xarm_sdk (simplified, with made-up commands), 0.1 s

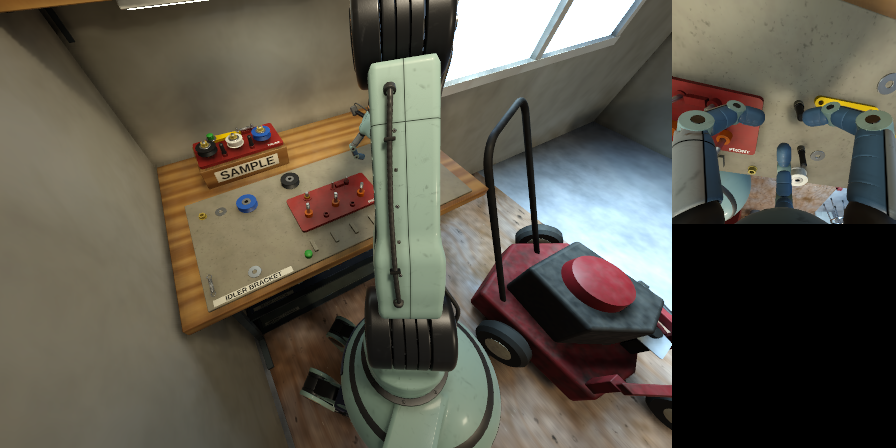R 191 -477 69, 0 0 -100, -79 -61 0, 46, tips 0 -31 132, 27 15 133, -27 16 132. Base. Camera 10 143 574, 27 -54 -80, -90 -44 0
arm.set_servo_cartesian([190.9, -476.5, 68.9, -179.8, 0.0, -52.2])
arm.set_gripper_position(276)
arm.move_thumb(0.0, -31.3, 132.3)
arm.move_index(26.6, 15.3, 132.5)
arm.move_middle(-27.0, 15.6, 132.4)
base.move(0.0, 0.0, 0.0)

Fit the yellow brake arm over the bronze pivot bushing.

arm.set_servo_cartesian([177.7, -497.5, 69.9, -180.3, 0.0, -72.7])
arm.set_gripper_position(278)
arm.move_thumb(0.0, -31.4, 132.3)
arm.move_index(26.3, 15.5, 132.0)
arm.move_middle(-27.1, 15.8, 132.3)
base.move(0.1, -0.1, 0.0)
